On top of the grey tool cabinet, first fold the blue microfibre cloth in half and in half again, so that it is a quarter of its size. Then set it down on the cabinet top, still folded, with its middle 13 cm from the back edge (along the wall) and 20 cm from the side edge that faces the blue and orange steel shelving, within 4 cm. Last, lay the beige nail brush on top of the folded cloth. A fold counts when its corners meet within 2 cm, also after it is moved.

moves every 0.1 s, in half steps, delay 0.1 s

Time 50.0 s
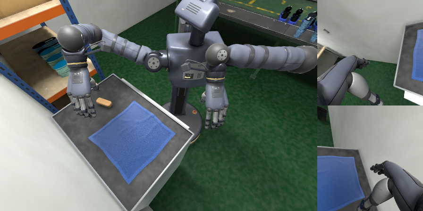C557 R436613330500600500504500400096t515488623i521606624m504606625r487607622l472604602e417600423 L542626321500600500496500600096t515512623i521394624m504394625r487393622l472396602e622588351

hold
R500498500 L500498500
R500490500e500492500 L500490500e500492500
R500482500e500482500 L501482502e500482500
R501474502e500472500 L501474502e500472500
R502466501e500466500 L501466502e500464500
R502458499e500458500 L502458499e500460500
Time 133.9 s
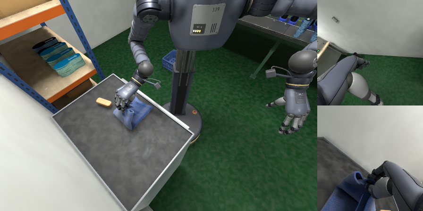C557 R452652344467590470441456432000t517541623i521557627m502554625r488547622l472549609e462632453 L613631316500600500496500600096t515512623i521394624m504394625r487393622l472396602e679566384

R480496481517498479500
R480496479517498479500i498471487m502489494
R474500472519498478500
R461506457521498478500t504537479
R452514445523498479500i498472487
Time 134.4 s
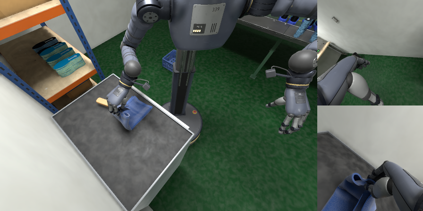C557 R447651339486598485436479426000t517540624i521557627m502553625r488547622l472549609e452634440 L613631316500600500496500600096t515512623i521394624m504394625r487393622l472396602e679565384

R446522440522500482500
R447530442519500485500
R452538447515500487500
R458544452511498489500e479492448
R461548457510498491500
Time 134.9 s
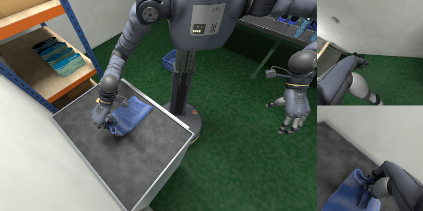C557 R434658324503600503435504424000t517539624i521556627m502552625r488547622l472549609e442633419 L613631316500600500496500600096t515512623i521394624m504394625r487393622l472396602e679565384

R465550464509500493500
R473550468507500494500
R479542475503500497500
R486532485
R492520494
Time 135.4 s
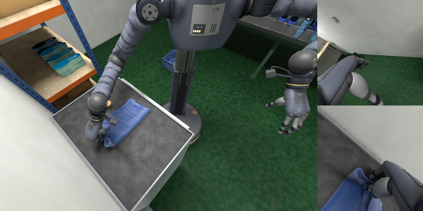C557 R426671315509599511436514424000t517539624i521556627m502552625r488547622l472549609e441632408 L613631316500600500496500600096t515512623i521394624m504394625r487393622l472396602e679566384

R498508499
hold
hold
hold
R500502500t503535481i498475489m502491496r500501500l500501500
Rt501519491i499488494m502500498r499508500l498507501
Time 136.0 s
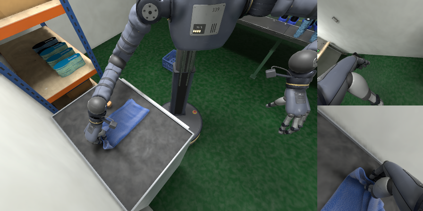C557 R425674314509599511436514424000t517539624i521556627m502552625r488547622l472549609e441633408 L613631316500600500496500600096t515512623i521394624m504394625r487393622l472396602e679566384

R499502498498500501500t499498499i500504498m501510500r500515500l499515501
R497502497497500503500t498488501i500513500m501513501r500517500l500517500
R492502494t497485501i499510499m501512501r501511500l501510499
R491502490497500503500t498486501i499508499m501508501r500507500l501506499
R488500487495500504500t499496500i500501499m500502500l501503500
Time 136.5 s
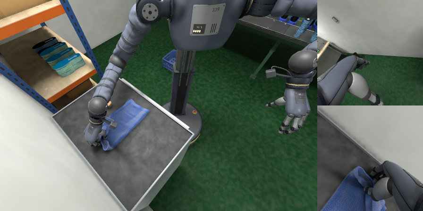C557 R424674313508599509436512424020t515530624i521566626m504565625r488564622l471566609e441633408 L613631316500600500496500600096t515512623i521394624m504394625r487393622l472396602e679566384

R486500485493500506500i500499500
R483498484493500506500t500502500
R483498482493500506500
R486492485491500507500i500499500
R491482490493500506500
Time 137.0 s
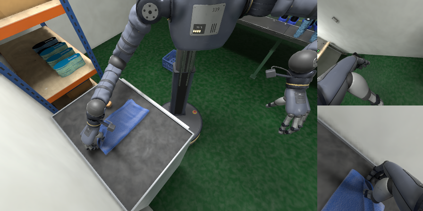C557 R420674309503600504436505424026t515526624i521567626m504567625r487567622l472569609e441633406 L613631316500600500496500600096t515512623i521394624m504394625r487393622l472396602e679566384

R500466500495500504500
R506458507
R506472507
hold
hold
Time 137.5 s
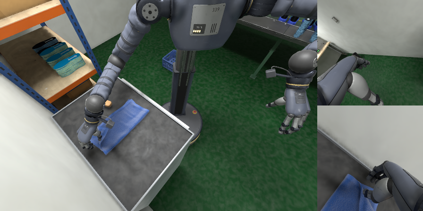C557 R420667308500600500436500423025t515527624i521566626m504567625r487567622l472569609e440632407 L613631316500600500496500600096t515512623i521394624m504394625r487393622l472396602e679566384

hold
hold
R517490524500508500500t500505500i500495500m500495500r500495500l500495500
R536484548501516502500r500494500
R549488563501520502500t500505500i500495500m500494500l500495500
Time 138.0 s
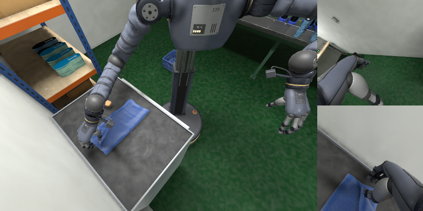C557 R421666310500600500434500425023t515528624i521565626m504566626r487566622l472568609e441633408 L613631316500600500496500600096t515512623i521394624m504394625r487393622l472396602e679566384

R554498568502522499500t501505499i500497499m500498499
R551506565502522499500t501514496i500492498m500496499
R545512558500518500500t500503499i500498499m500499499e531514543
R539514550500516500500t501507498i500496499m500497499e527510538
R534512540502514499500t499493502i500504501m500501500
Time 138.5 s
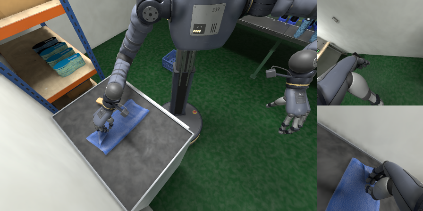C557 R435666328499600500420499440004t515539622i521557624m504559624r487561622l472563609e451638423 L613631316500600500496500600096t515512623i521394624m504394625r487393622l472396602e679566384

R527508530502510499500m500501501
R519506524499506498500
R510504514500504500500
hold
hold
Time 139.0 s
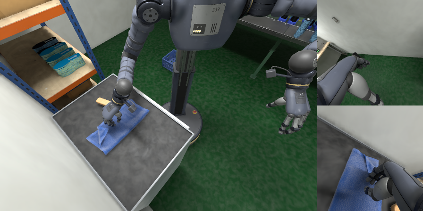C557 R440668335500600500416500446012t515534624i521560625m504560625r487561622l472563609e455639427 L613631316500600500496500600096t515512623i521394624m504394625r487393622l472396602e679566384

hold
R502516501499508498500
R504532507499518498500
R504534507500520500500
R499528502500514500500
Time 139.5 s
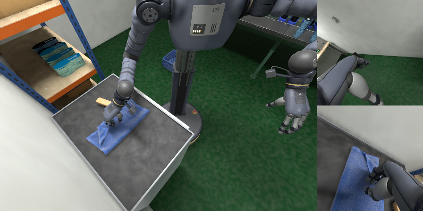C557 R440671335500600500413500451012t515533624i521560625m504560625r487561622l472563609e457641427 L613631316500600500496500600096t515512623i521394624m504394625r487393622l472396602e679566384

R493516498500508500500
R484506494
R476502490
R470500488
R469498486
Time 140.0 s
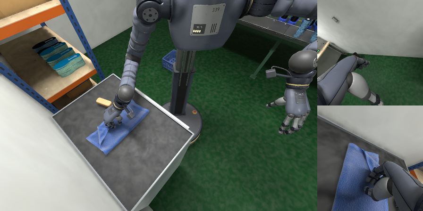C557 R438675334500600500409500458012t515533624i521560625m504560625r487561622l472563609e459642425 L613631316500600500496500600096t515512623i521394624m504394625r487393622l472396602e679566384

R470500488
R470500488
R475500490e483492490
R486498494
hold
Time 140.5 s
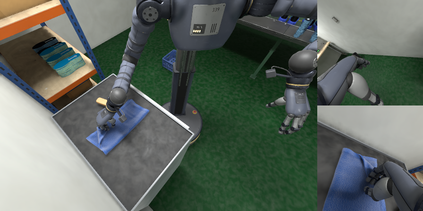C557 R430675331500600500410500457012t515533624i521560625m504560625r487561622l472563609e455641422 L613631316500600500496500600096t515512623i521394624m504394625r487393622l472396602e679566384

R500500500
hold
R496500501
R479500493
R458500483
R446500478
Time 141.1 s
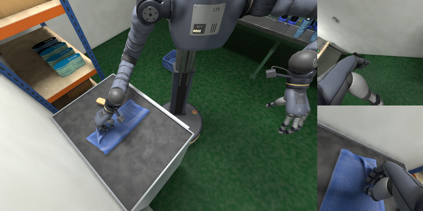C557 R427675330500600500410500457012t515533624i521560625m504560625r487561622l472563609e454640421 L613631316500600500496500600096t515512623i521394624m504394625r487393622l472396602e679566384

R444500476
R446498478
R450496478
R453486482
R460474484
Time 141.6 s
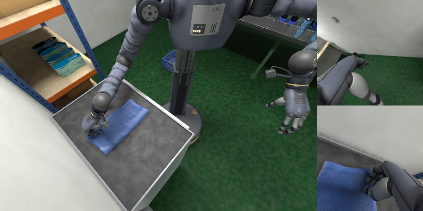C557 R413675324500600500410500457012t515533624i521560625m504560625r487561622l472563609e448637414 L613631316500600500496500600096t515512623i521394624m504394625r487393622l472396602e679566384

R481460491
R503452497e483490492
R508466500
R504488501
hold
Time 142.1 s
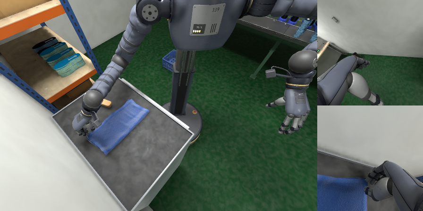C557 R409666322500600500409500457012t515533624i521560625m504560625r487561622l472563609e444635411 L613631316500600500496500600096t515512623i521394624m504394625r487393622l472396602e679566384

hold
hold
hold
R504502493502486499500t500491500i500509500m500509500r500508500l500509500
R508504485503472497500t500483500i500517500m500517500r500517500l501513500
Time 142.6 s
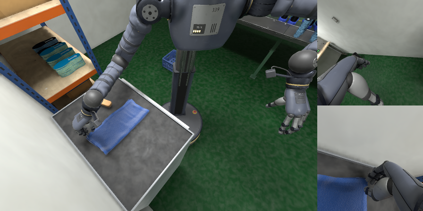C557 R409666322500600500410500457012t515533624i521560625m504560625r487561622l472563609e444635411 L613631316500600500496500600096t515512623i521394624m504394625r487393622l472396602e679566384

R508506483505468495500t501483500i500517500m500517500l501514500
R508508483504466493500r500510500l500511500
R507508481503466495500
R508512483503468495500
R506518486503474497500
